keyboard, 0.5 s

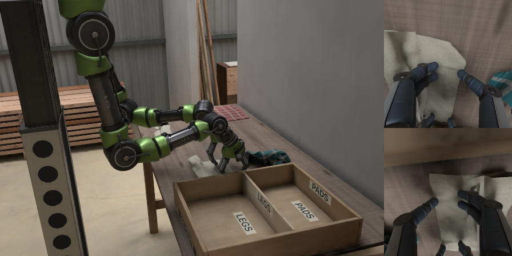R 131 656 1207, 0 100 0, -97 0 -24, 36, tips 0 -27 146, 12 26 147, -12 26 147. L 95 657 1360, -1 100 0, 97 1 26, 36, tips 0 27 146, 12 -27 147, -12 -26 147. Base. Camera 685, -2 35 94, 100 4 0

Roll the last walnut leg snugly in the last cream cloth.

R> f8 s2 L> f8 s1 thumb 0 1 0
